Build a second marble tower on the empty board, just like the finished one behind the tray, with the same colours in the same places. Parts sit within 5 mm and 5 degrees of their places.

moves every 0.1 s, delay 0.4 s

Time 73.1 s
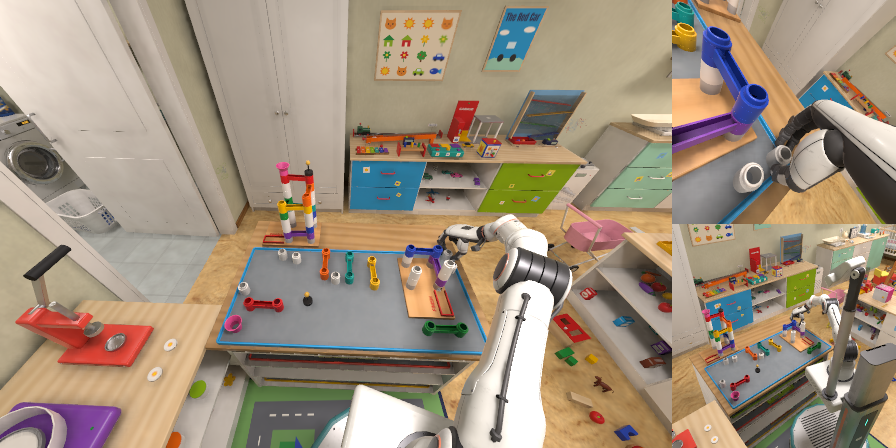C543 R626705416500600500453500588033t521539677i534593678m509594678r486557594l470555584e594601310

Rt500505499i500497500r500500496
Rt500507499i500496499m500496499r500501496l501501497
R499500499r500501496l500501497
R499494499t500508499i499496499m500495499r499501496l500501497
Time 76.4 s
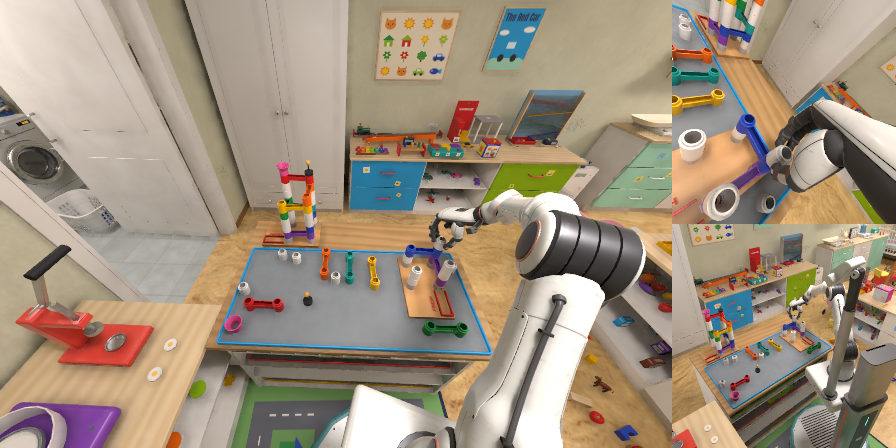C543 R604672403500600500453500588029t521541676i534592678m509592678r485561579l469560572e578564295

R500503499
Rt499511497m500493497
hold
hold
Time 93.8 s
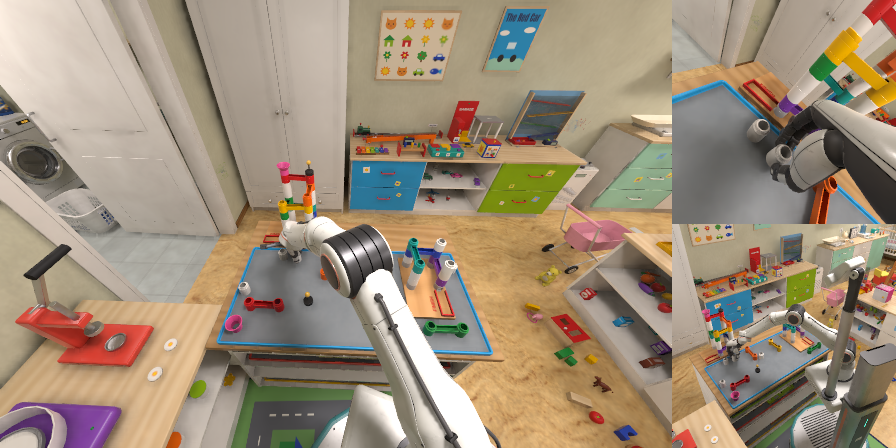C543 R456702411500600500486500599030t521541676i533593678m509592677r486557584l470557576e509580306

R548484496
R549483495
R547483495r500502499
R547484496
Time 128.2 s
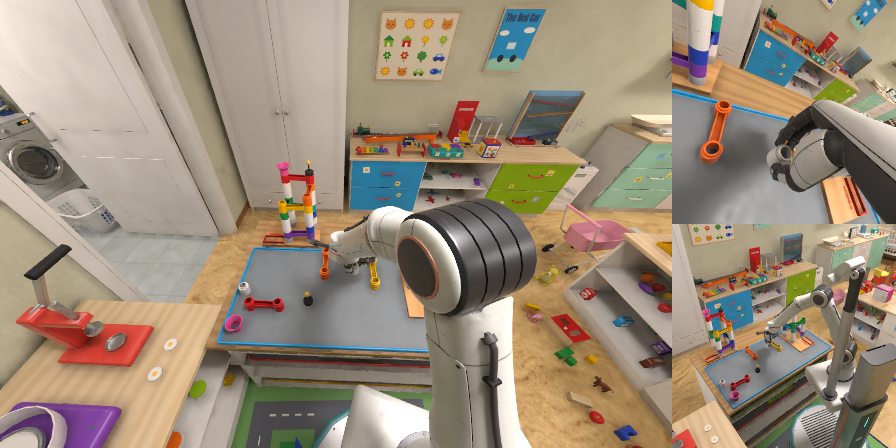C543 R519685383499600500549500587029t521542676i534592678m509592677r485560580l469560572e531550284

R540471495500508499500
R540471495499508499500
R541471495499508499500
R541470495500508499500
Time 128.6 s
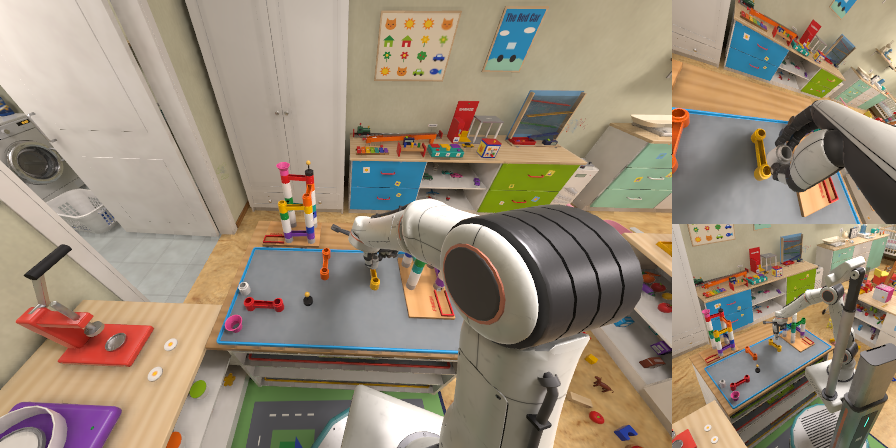C543 R536672381499600500559500581029t521542676i534592678m508592677r486561579l469560572e539544274

R540471495500508499500
R540471495500508499500
R536475495500507499500
R529480496500506499500
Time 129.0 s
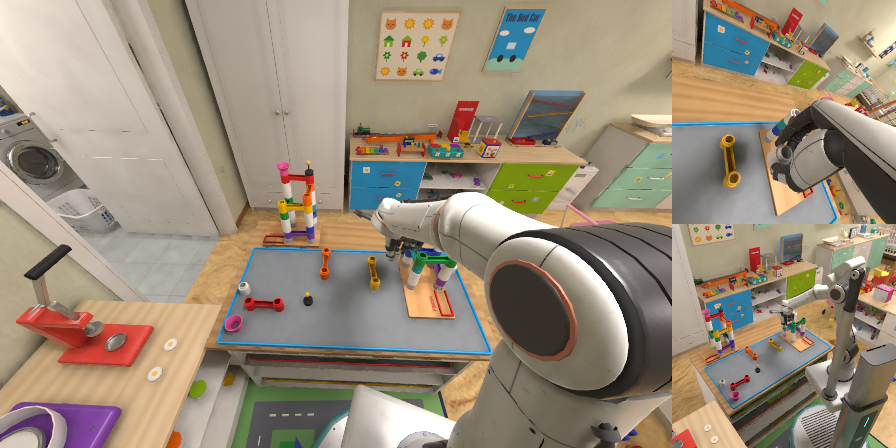C543 R554659379499600500569501573029t521542676i534592678m508592677r486561579l469560572e544541266

R522490497499505499500
R515498498
R507501499500501499500t500509498i499494499
R502501499t500507499i500495499m500497499
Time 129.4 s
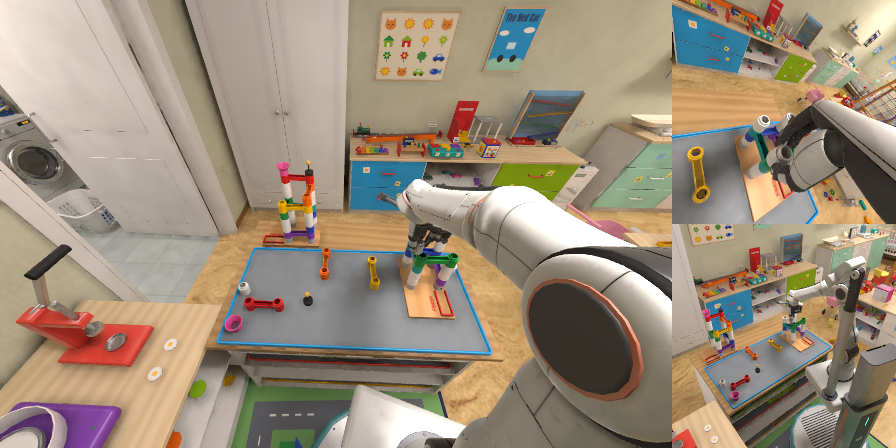C543 R570647377499600500576500565029t521542676i534592678m508592677r486561579l469560572e547539259

hold
hold
Rt501508498
hold
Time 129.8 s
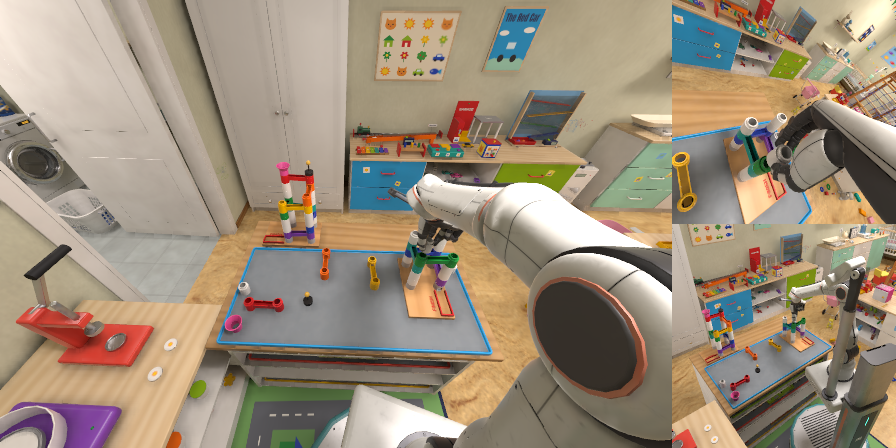C543 R575645377500600500578500562029t521541676i534592678m508592677r486561579l469560572e548539259

hold
R500501499
hold
hold
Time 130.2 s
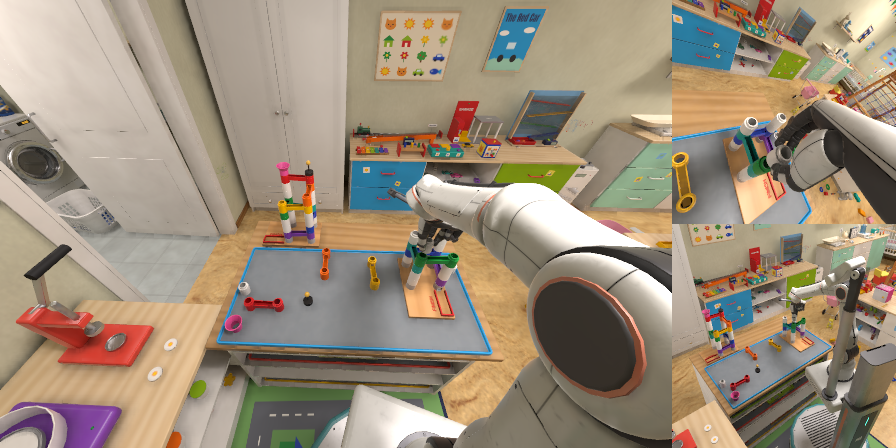C543 R575645377500600500578500562029t521541677i534592678m508592677r486561579l469560572e548539259

hold
R500505498
R499510498
R499514499
R500515499
R501512499
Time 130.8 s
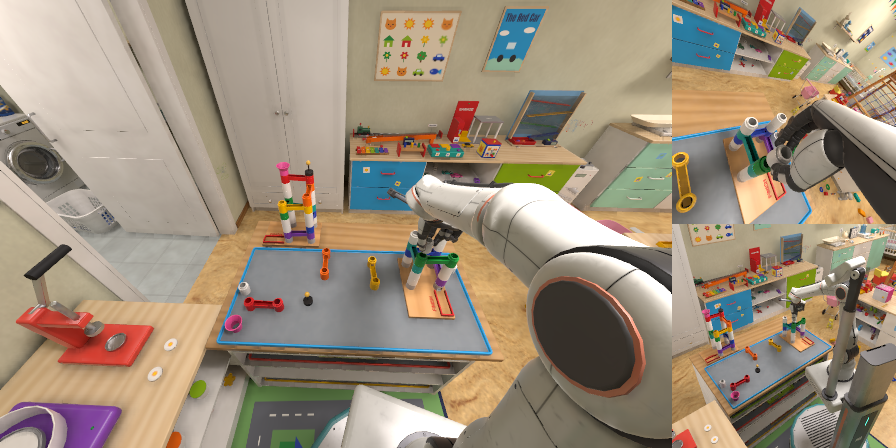C543 R575646377500600500578500562029t521541676i534592678m508592677r486561579l469560572e548539259

R501507499
R500505499
R500505498
R500505499
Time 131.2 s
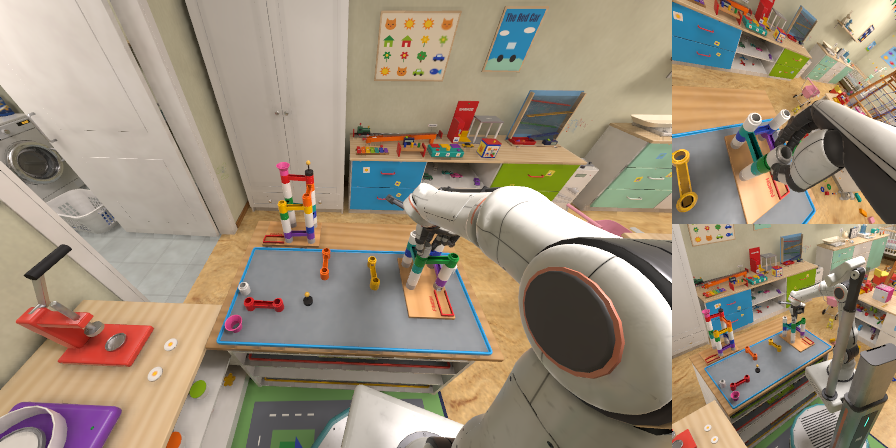C543 R575652377500600500578500562029t521541676i534592678m508592677r486561579l469560572e548540261

R501505499
R501504499
R500503499
hold
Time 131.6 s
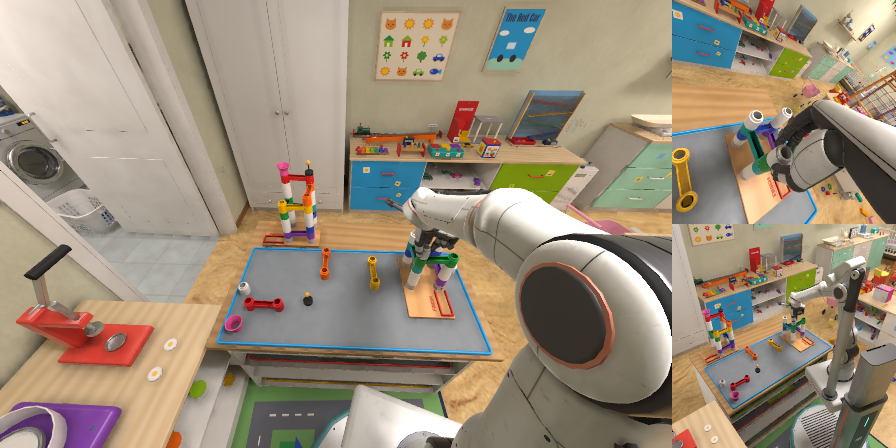C543 R575654377500600500578500562029t521541676i534592678m508592677r486561579l469560572e548540262

Rt502510498i498494499m500496499
Rt502511497i498493498
Rt502512497m500495498
Rt502509498i499495499m500496499
R501501498t500503500i500498500m500499500
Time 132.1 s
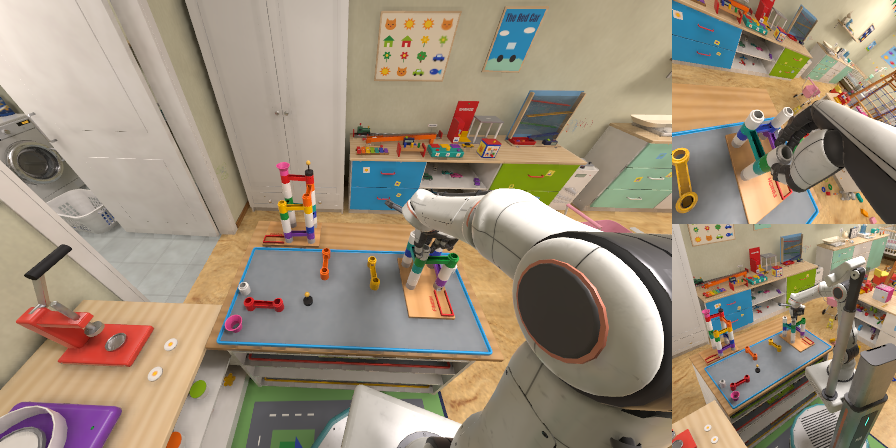C543 R575655377500600500578500562029t521541676i534591678m508592677r486561579l469560572e548540263

Rt500499500i500501500m500501500
Rt499499500i500501500m500502500
R500501499t500498500i500502500m500502500
Rt500498500i500503500m500503500
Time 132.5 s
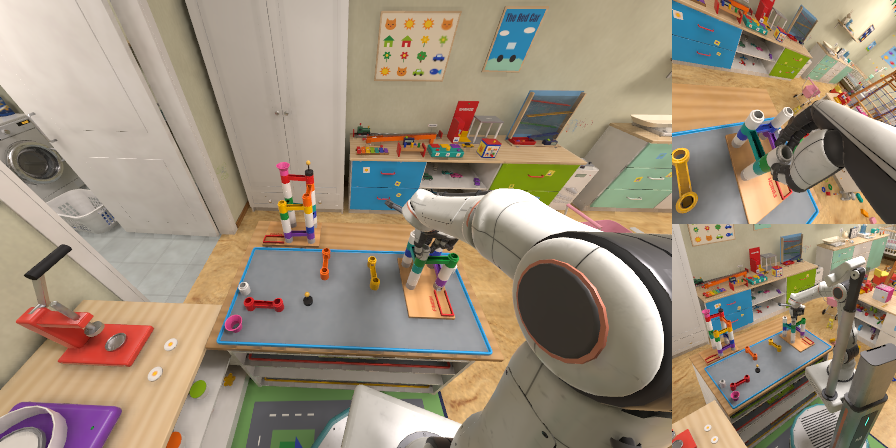C543 R575655377500600500578500562029t521541676i533592678m508592677r486561579l469560572e548540263

Rt500494500i500507500m500506500r500499502l500499502
R500499499t500493500i500508500m500507500
R500497499r500497509l501497507
R500492499r500498506l501498504
R500488500500501500500t501499500l501498507
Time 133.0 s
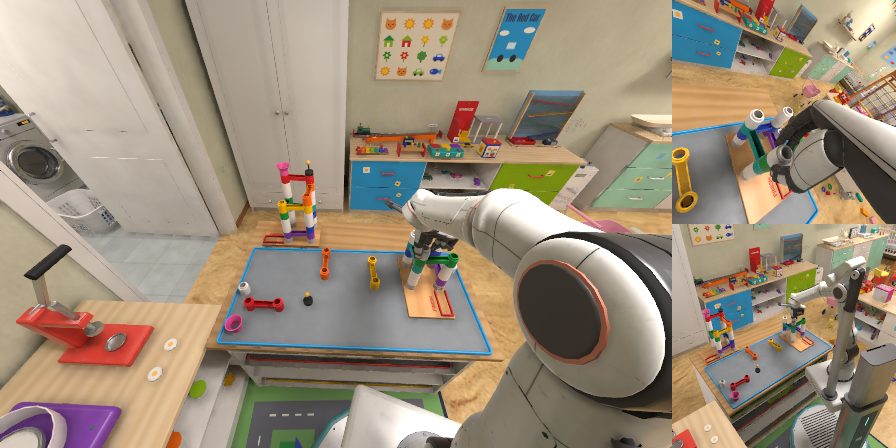C543 R575655377500600500578500562035t521538676i534595678m508595677r486561579l469560572e548540263

R495484507500504500500r500500503l501499506
R489485516500507500500l501499506
R481498526500511500500r500500503l501500503
R476513531500514500500t500503500i500496499m500498500r500499505
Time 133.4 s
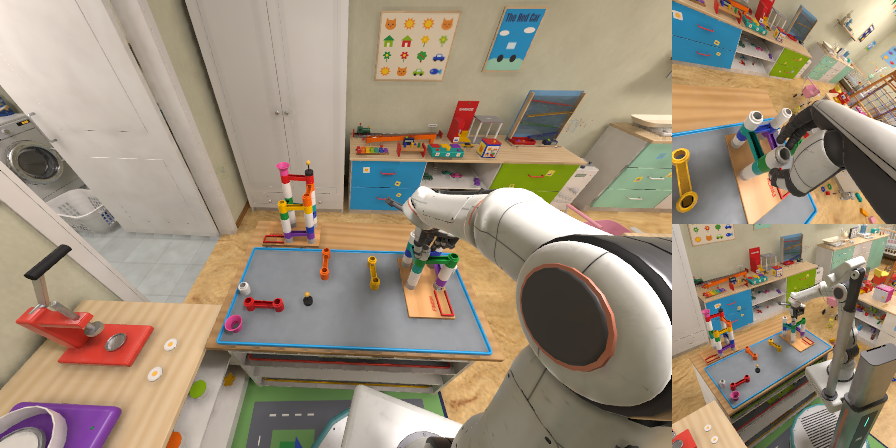C543 R575652377500600500579500562048t521532676i534602678m508601678r486558587l469557578e548540262

R474526529500515500500t500505500i500494499m500496500
R474532522500514500500i500494500
R474536514500514500500t499500500i500501500m501500500
R474539508501513500500t500504499i500499500m500498500r500500499l500500499
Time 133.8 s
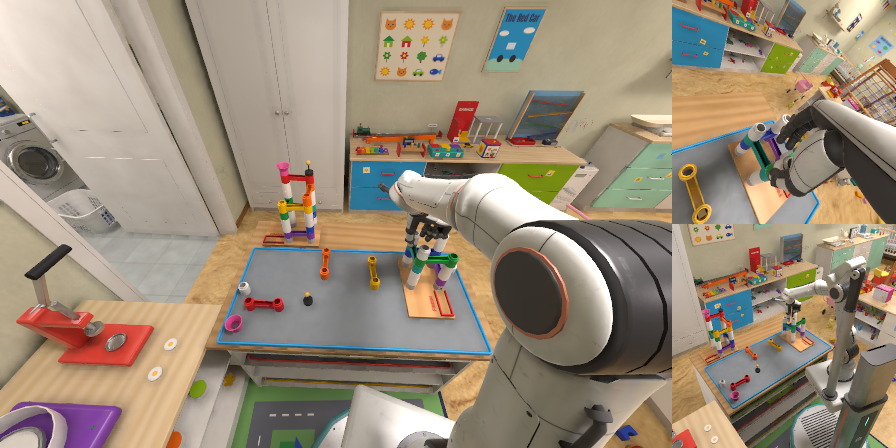C543 R569649386500600500586500551048t521532676i534602678m508601678r486558590l470556584e546542268

R475541502501512500500t500501500i500499500r499500500l500500501
R476541498501512501500t500502500m500499500r500500499l500499500
R476542496500511501500t500506499i500496499m500497499r500501497l500500498
R478541495500510500500t500500501i500499500m500499500r500501500l501500500
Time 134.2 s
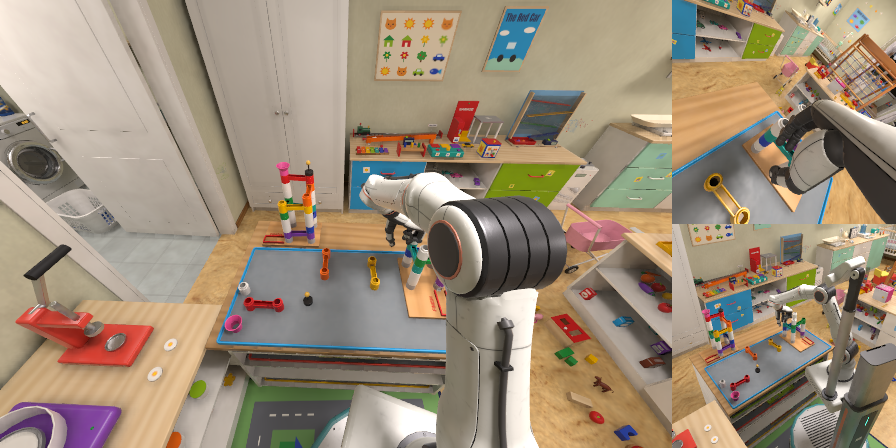C543 R557663394501600499595500530041t521536676i534597678m509598678r486557594l470556584e541551287

R480536494500509500500i500501500r500500501
R484529494500507501500t500496501i500502501
R488522496500505501500
R493516497500504501500
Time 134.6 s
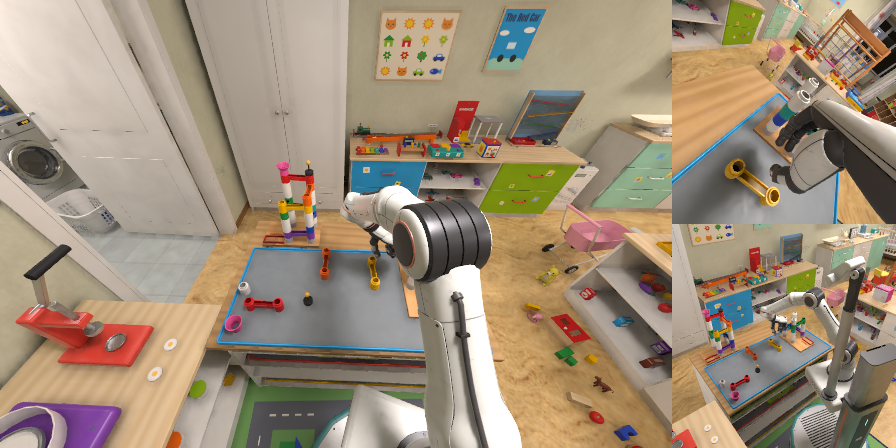C543 R546681394501600499599499512033t521540676i534594677m509595677r486557592l469555583e534561299

R497507498501502501500
R499502498
R500500499
hold
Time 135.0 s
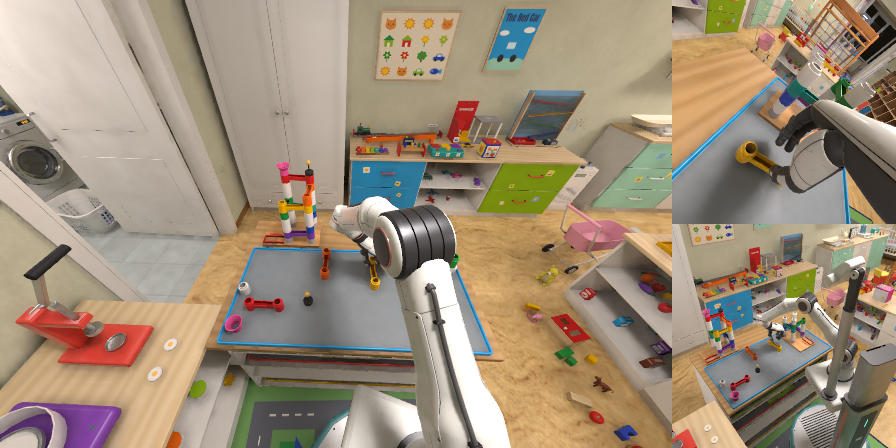C543 R540693392501600499600499502037t521537677i534596678m509595678r486557594l470556584e529569306

R501502499
R501508499
R501515499
R501520499
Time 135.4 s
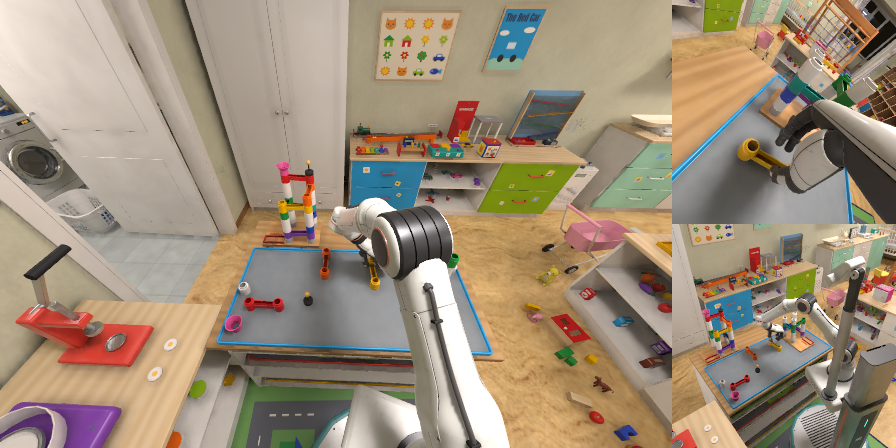C543 R539694392500600500600500501037t521537677i534596678m509595678r486557594l470556584e529570307

R501522499t500504500i500496500m500498501
R501520499t500510500i500491500m500492501
R501515499t500513500i500487500m500488500
R500508499t500503499i500498499m500498499
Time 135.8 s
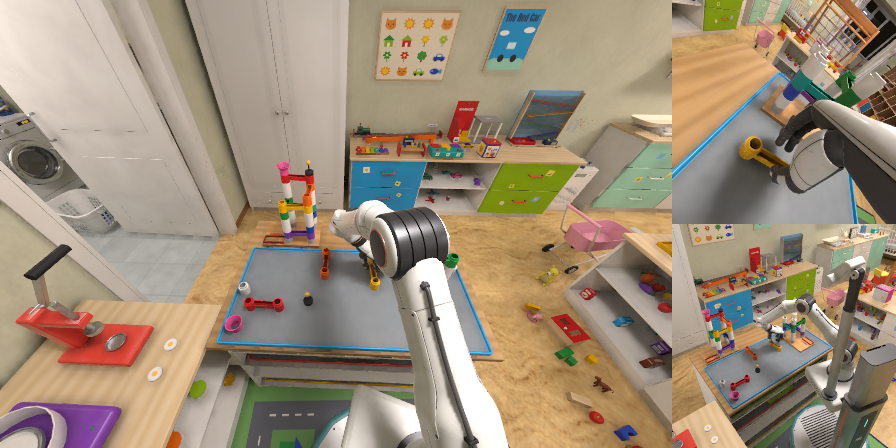C543 R539699392500600500600500501037t521537677i534596678m509595678r486557594l470556584e528572308

R500505499t500506498i499496498m500497498r500500498l500500498
Rt501510497i499495498m500497498r500500496l500500496
Rt501512497i499493499m500494498r500500496l501500496
Rr500500496l501501496
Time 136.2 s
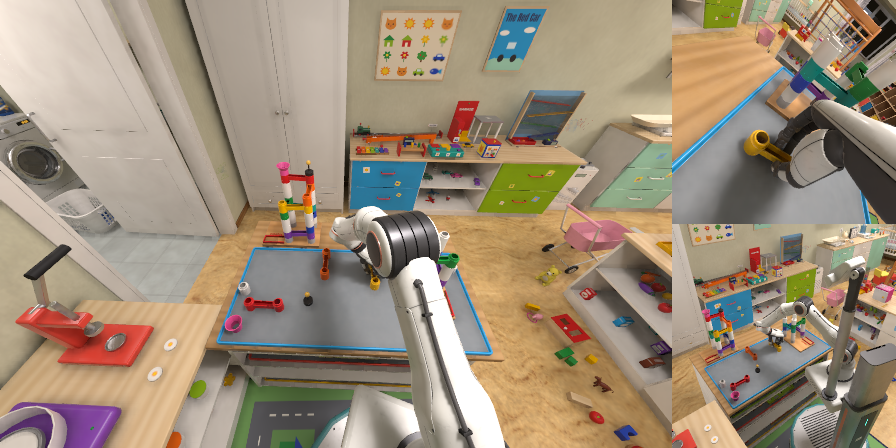C543 R539706392500600500600500501019t521546677i534587679m509587678r486557594l470556584e528576311

Rt501511497r500500496l501501496
Rr500500496
Rr500501496l500501497
R501499499r500501496l500501497
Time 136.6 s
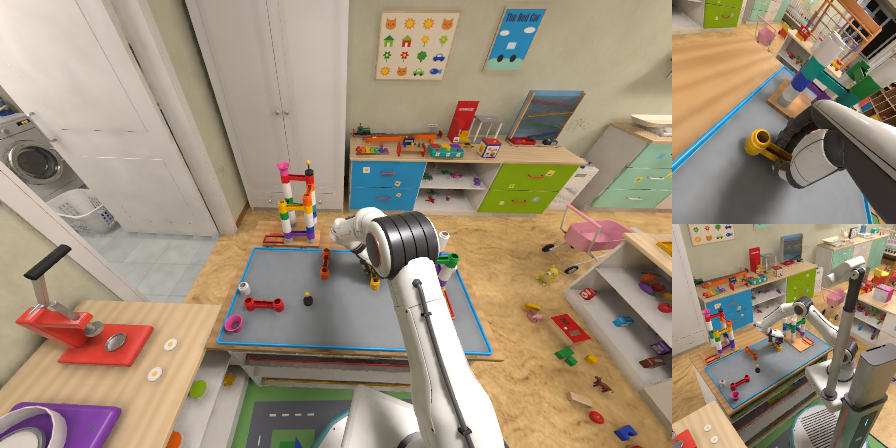C543 R539707392500600500600500501018t521548676i534586678m509587677r486557590l470556581e527577311

R501492499
R502483500500499500500r499501497l500501497
R504476506500494500500
R507473513500489500500i499494498r499502498l500501498
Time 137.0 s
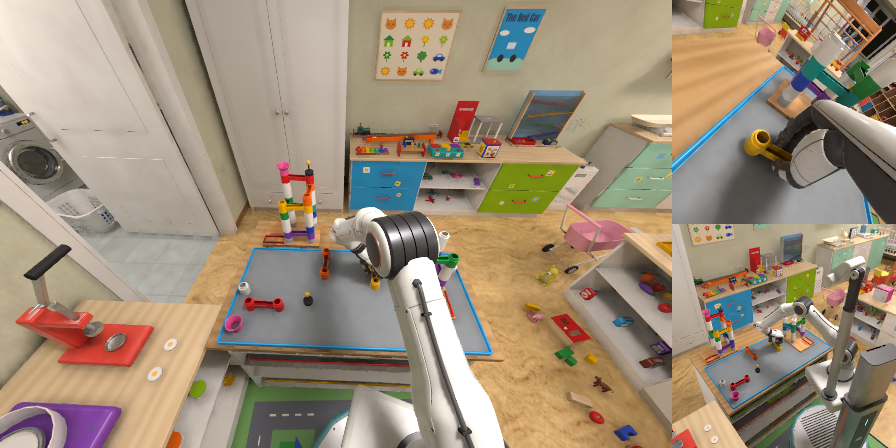C543 R539707392500600500600500501017t521547676i534586678m509587677r486557585l470557577e527577311

R511472519500486500500
R513471523500483500500
R513470524500482500500t502511497r500502498l500501499
R513470524500482500500
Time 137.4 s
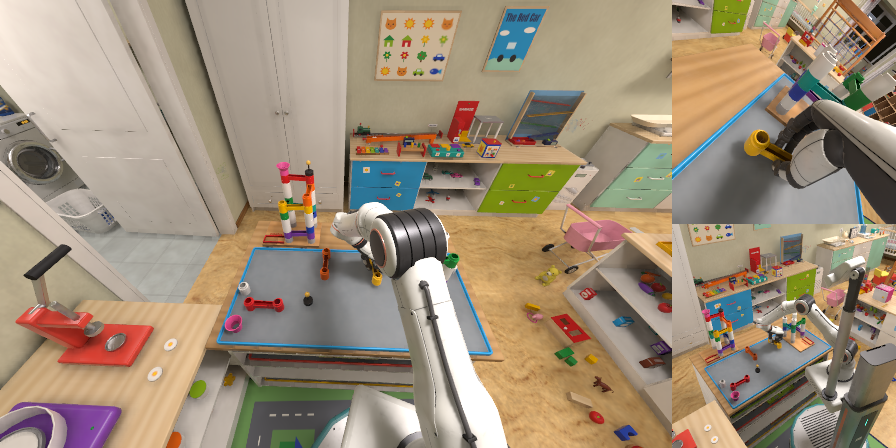C543 R540699394500600500600500507017t521548676i534586678m509587677r486558581l469558573e529573309

R513470524501482500500
R512471523501482500500
R513471523501482500500
R513472522501482500500
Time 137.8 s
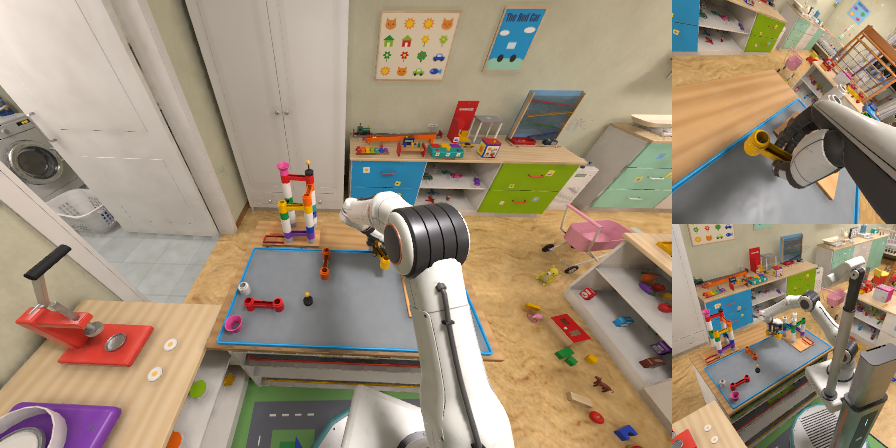C543 R545686405500600499595500532017t521548676i534586678m509587677r486560580l469559572e533567305

R513474519501482500500
R513476515501482500500
R514479511501482501500
R514481507501482501500
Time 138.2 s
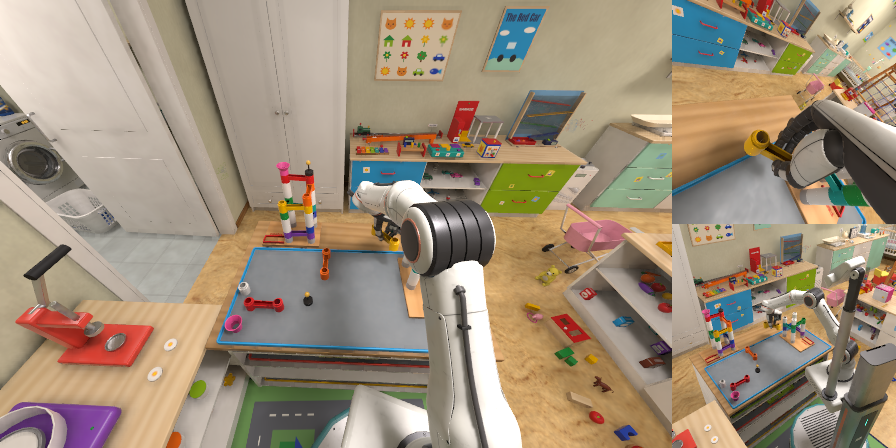C543 R551673416500600499582500558017t521548676i534586678m509587677r486561579l469560572e538563302

R514484503501482501500
R514486500501482501500
R514489496501482501500
R514491493501482501500
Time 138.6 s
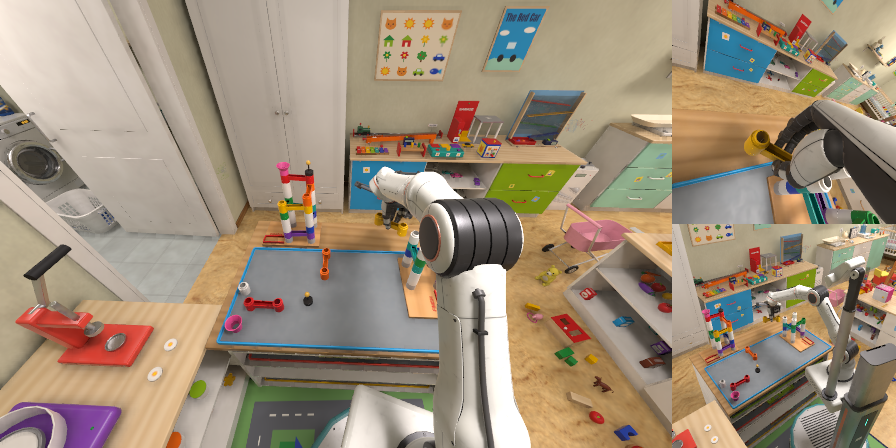C543 R556663422501600498562501578017t521548676i534586678m509587677r486561579l469560572e544560299

R515493490501482501500
R515495489500482501500
R514496488500482501500
R514496487500482502500
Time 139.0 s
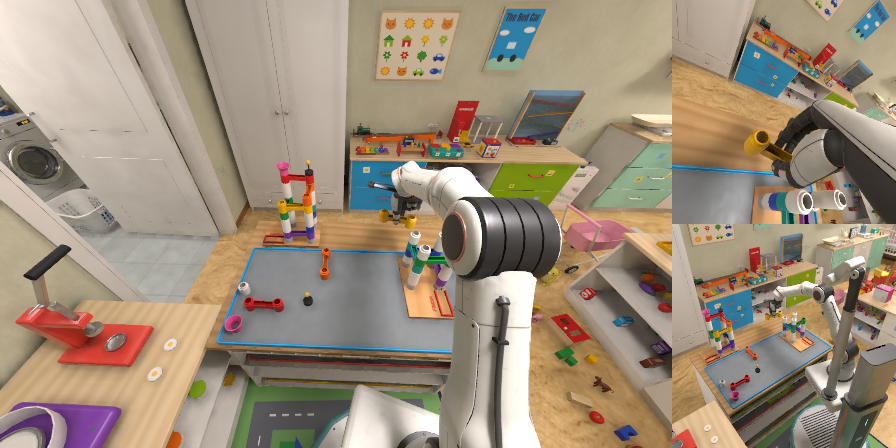C543 R562657423501600499538500593017t521548676i534586678m509587677r486561579l469560572e549556295

R514496486500482502500
R515496486500482501500
R514496487500482501500
R514496487499482502500
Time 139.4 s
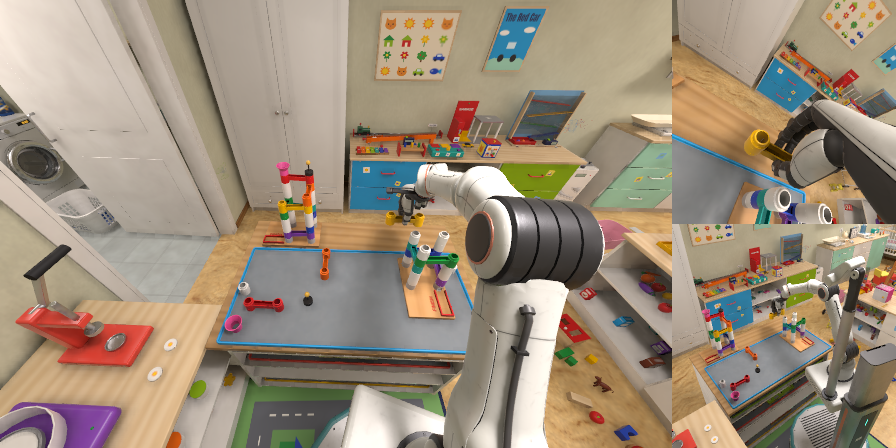C543 R568655419501600500511500599017t521548676i534586678m509587677r486561579l469560572e554553291

R514497486499482502500
R514497487500482501500
R513496487499482501500
R513497487499482501500
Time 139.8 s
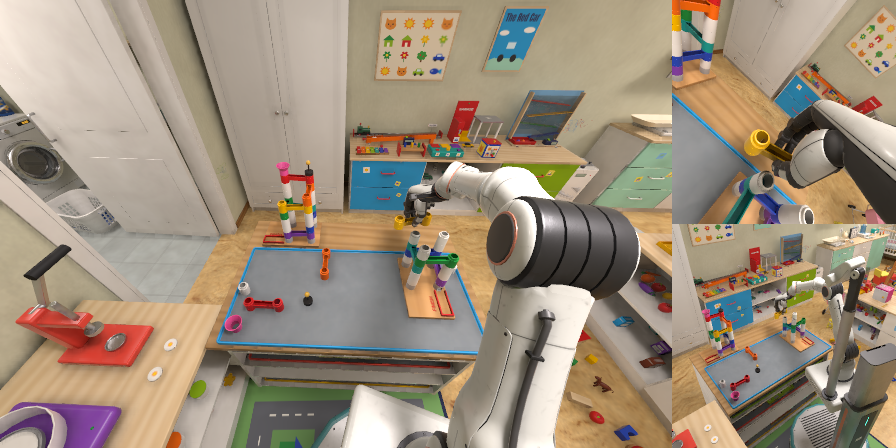C543 R574652414501600500483500599017t521548676i534586678m509587677r486561579l469560572e559553288

R514498486499481502500
R513498486499481502500
R513497487499482501500
R513498487498482501500
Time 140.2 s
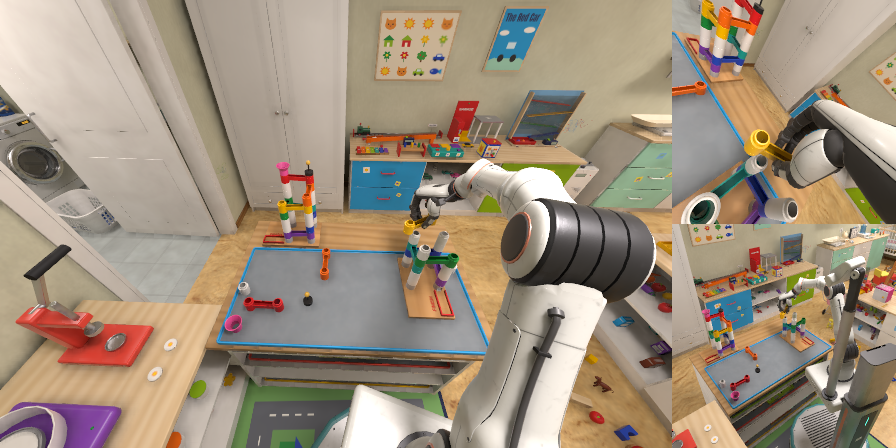C543 R581650409502600501456500590017t521548676i534586678m509587677r486561579l469560572e565554289

R513499487498482501500
R513500487498482501500
R512499487499482501500
R513499487499482501500
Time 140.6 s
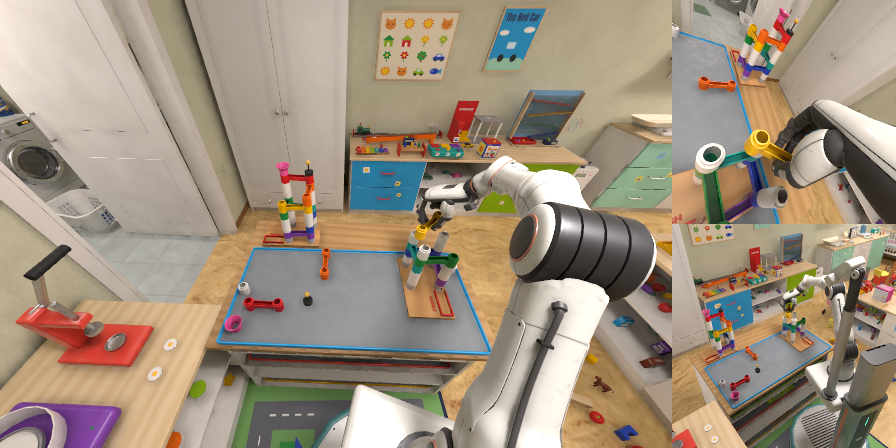C543 R587648404501600501432500574017t521548676i534586678m509587677r486561579l469560572e570557291

R512500487498482501500
R512501487498482500500
R512500487498482500500
R512499487498482501500
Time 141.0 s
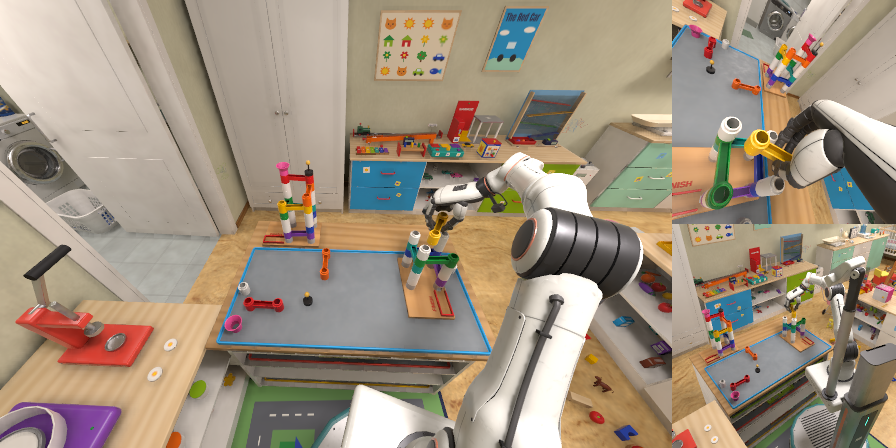C543 R593647399501600502414500552017t521548676i534586678m509587677r486561579l469560572e576563295

R510500488498484500500
R509501490498487500500
R506500492498490500500
R504501493498493500500
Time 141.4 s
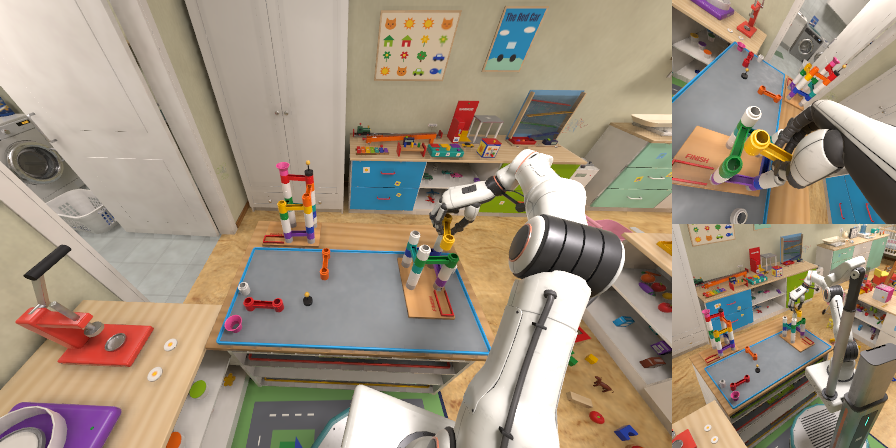C543 R599646394500600502403500526017t521548676i534586678m509587677r486561579l469560572e581570299

R501501496498496500500
hold
hold
R499501498
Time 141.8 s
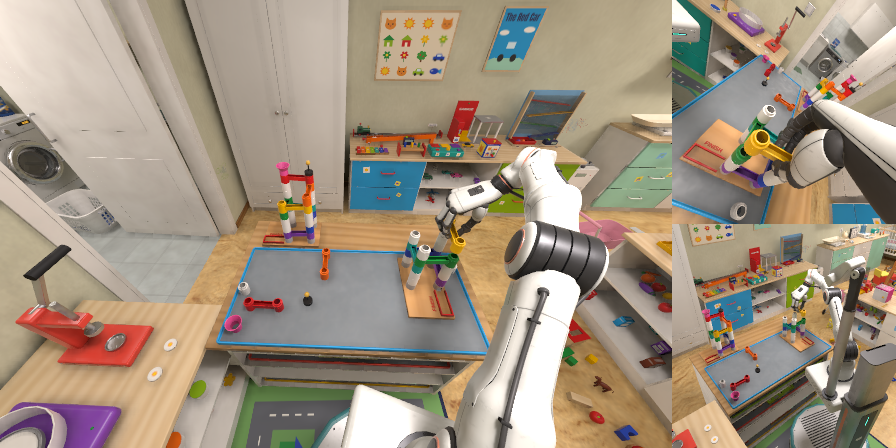C543 R603646390500600502400500507017t521548676i534586678m509587677r486561579l469560572e584576303

hold
hold
R499501498
R499501497
hold
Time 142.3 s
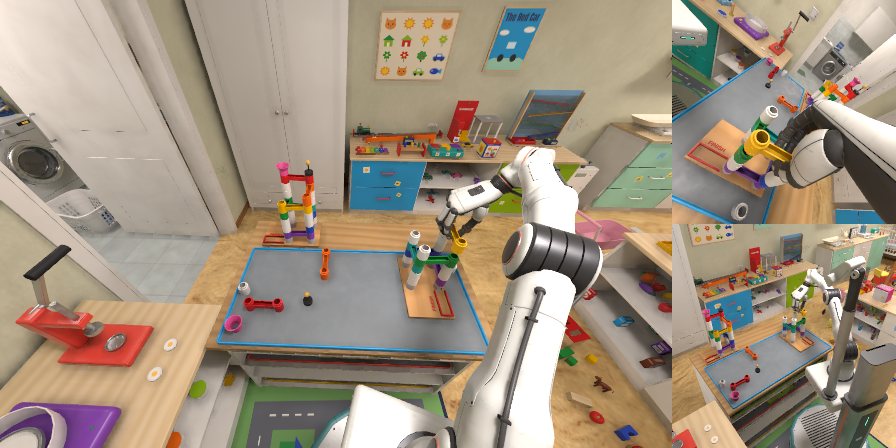C543 R603646390500600500400500505017t521548676i534586678m509587677r486561579l469560572e585578304

hold
hold
R500504499
R501510500
R501514499
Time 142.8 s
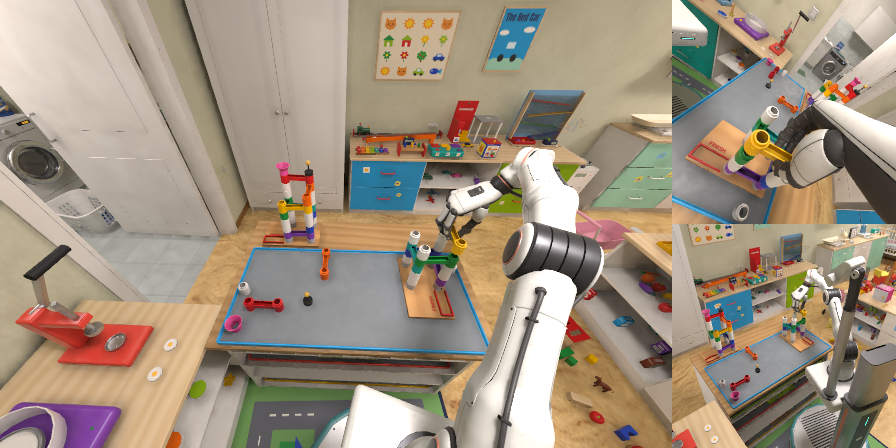C543 R603646389500600500400500505017t521548676i534586678m509587677r486561579l469560572e584578304

R500515499
R499511499
R499507499
R500505499
R500505498
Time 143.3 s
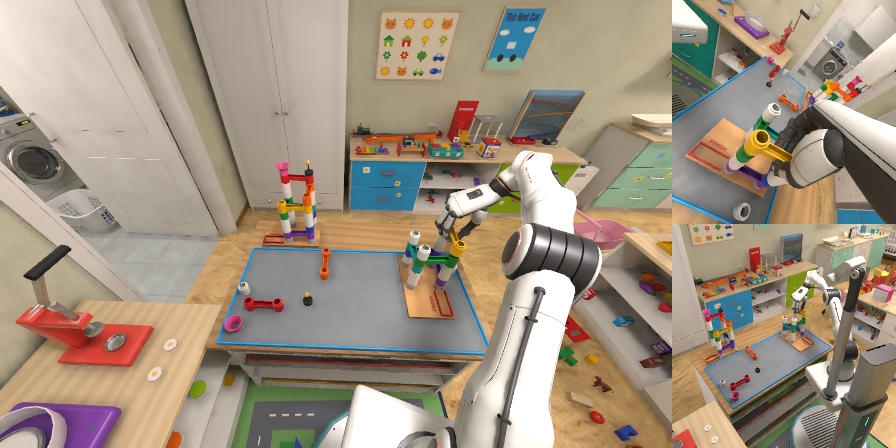C543 R603650390500600500400500505017t521548676i534586678m509587677r486561579l469560572e585579304

R500504498
R500504499
R499504499
R499503499
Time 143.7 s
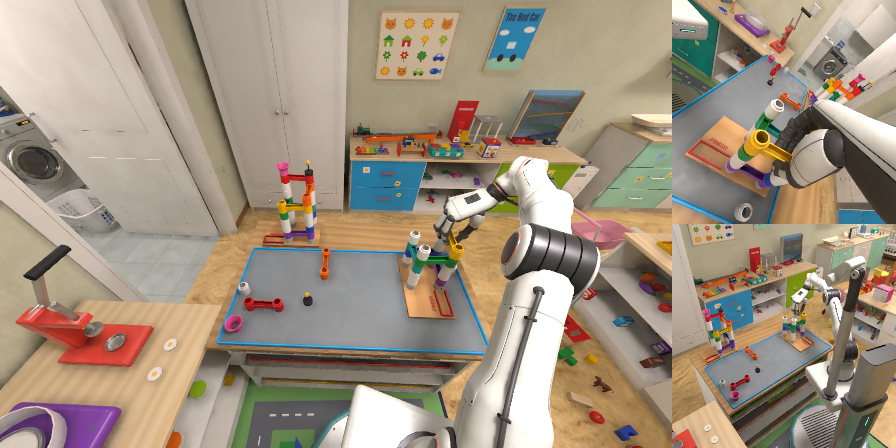C543 R603654390500600500400500505017t521548676i534586678m509587677r486561579l469560572e585579305

hold
R500502499
hold
hold
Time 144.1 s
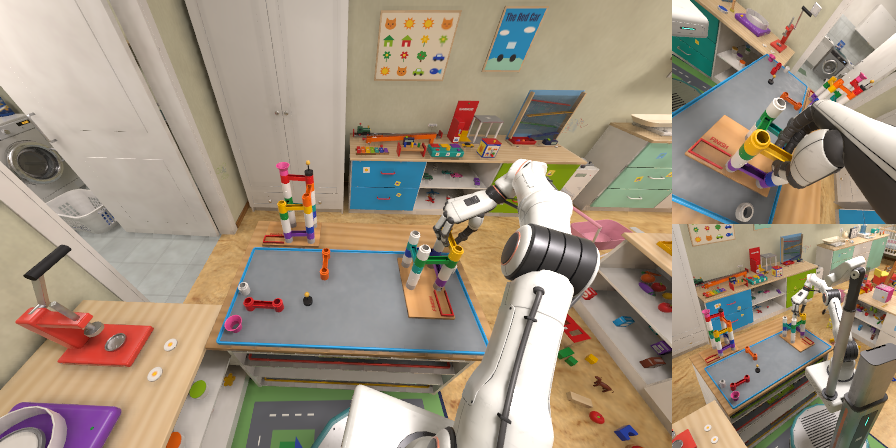C543 R603656390500600500400500505017t521548676i534586678m509587677r486561579l469560572e585579305

R500501499t501505499i500497499m500498499
Rt501500500i500499500m500499500
Rt500499500i500501500m500501500
Rt500498500i500502500m500502500
Rt500498500i500503500m500503500
R499500499t500498500i500503500m500503500
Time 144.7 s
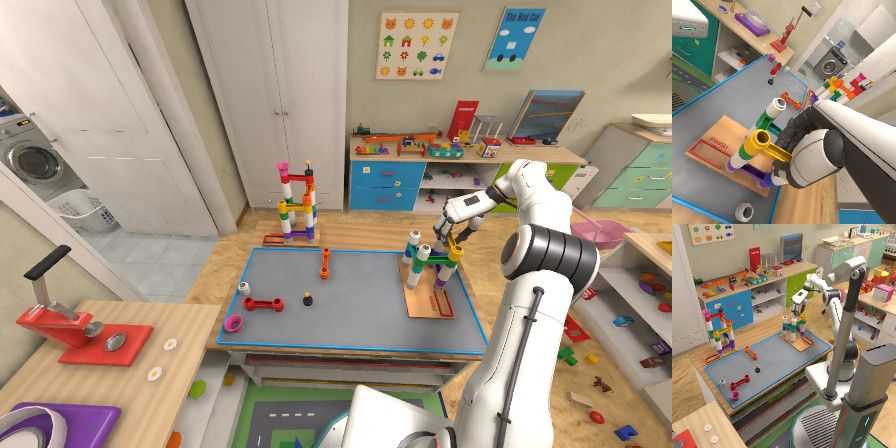C543 R603656390500600500400500505018t521547676i534586678m509587677r486561579l469560572e585579305

R499498499t500494500i500506500m500505500r500498505l501498505
R500496499l500499505
R500492498i500504500r500498510l501497508
R501488498500501500500t500498500r500498507l500499505
R508484498500505500500m500501500r500500505l500500504
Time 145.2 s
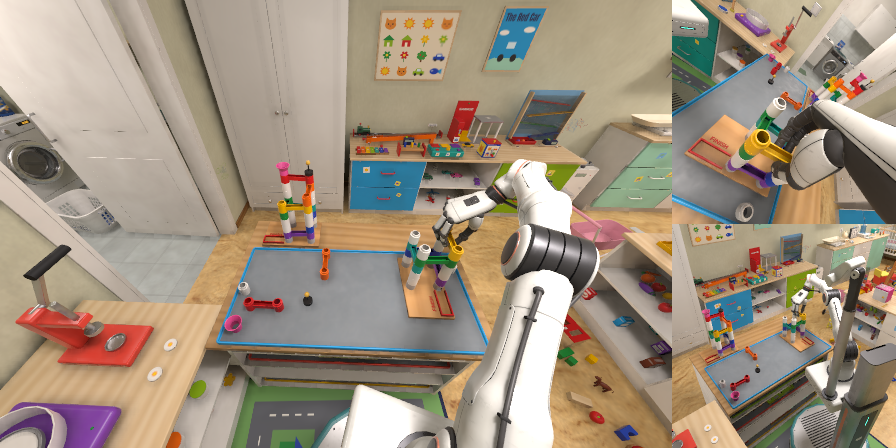C543 R603656390500600500400500505024t521544676i534589678m509590677r486561579l469560572e585579305

R516484498500509500500r500500503l500500502
R523490498500513500500r500500503l501500502
R527497498500517500500t500496500i500503500m500503500
R529500498500517500500t500492500i500508500m500508500r500499502l501499502
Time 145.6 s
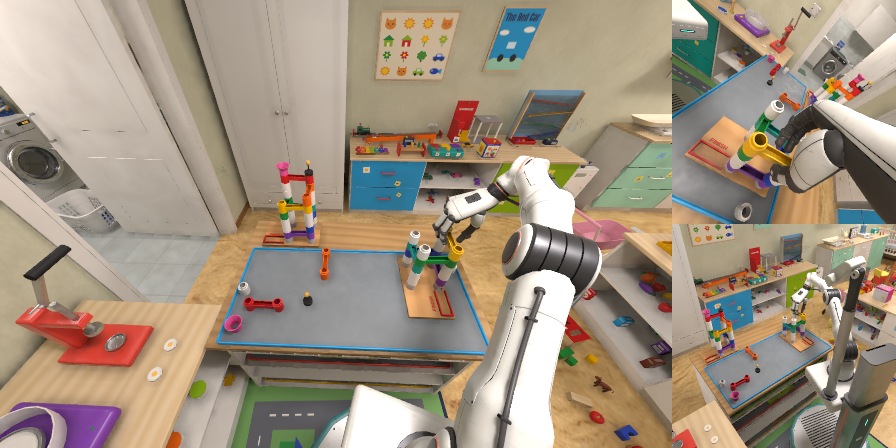C543 R603652390500600500400500506033t521539676i534594678m509594677r486558589l469557580e585578304

R530501498501517500500
R528504499501518500500r500500501
R525508499501518500500l501499501
R520514501501517499500
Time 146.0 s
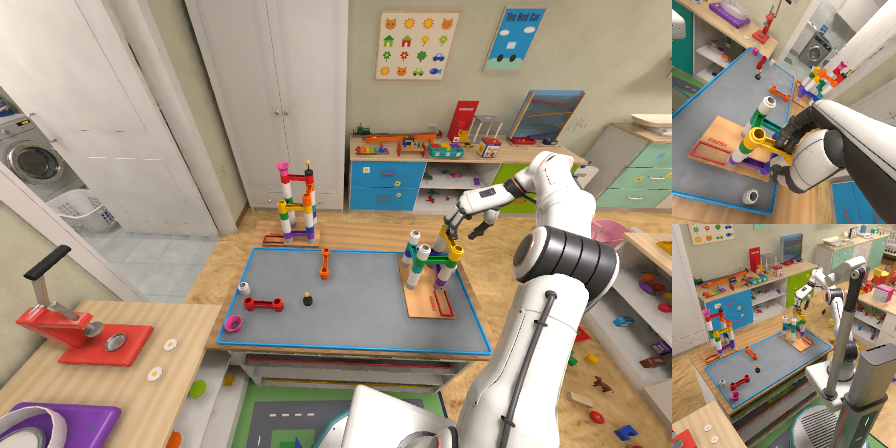C543 R613647389500600499403500525035t521538676i534595678m509595677r486558592l469557582e589578301

R516520503501517499500
R511529504501517499500
R506537506501517499500
R499543508501516499500
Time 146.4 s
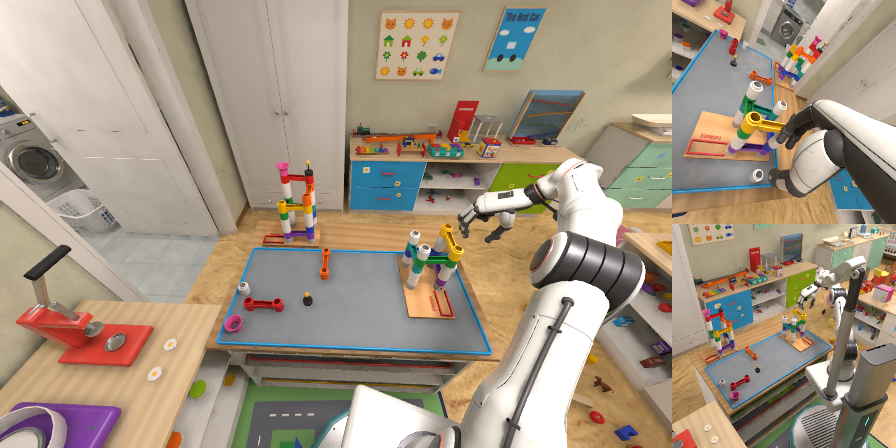C543 R625649389499600499413500550050t521531676i534602678m509602677r486557594l470556584e593577297

R494547509501514498500
R490549509501512498500
R488547509502511499500
R488542508502510499500
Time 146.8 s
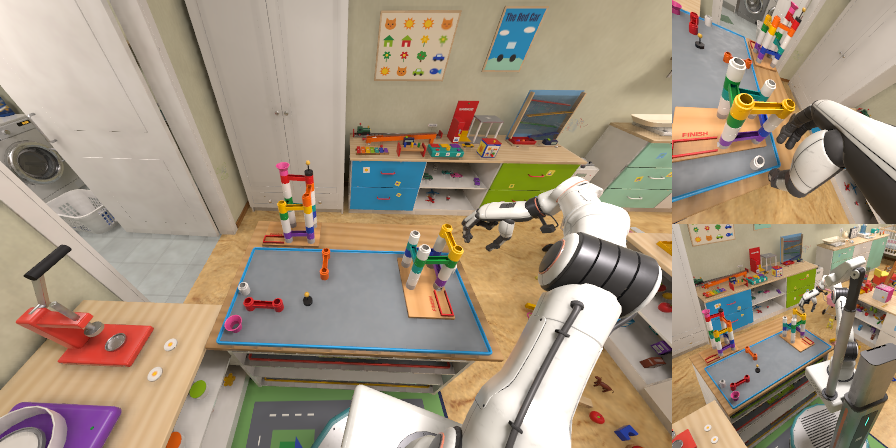C543 R630661392499600499429500570050t521531676i534602678m509602677r486557594l470555584e594576295

R490535507501508499500
R492527505501506499500
R494519503501504499500
R496510501
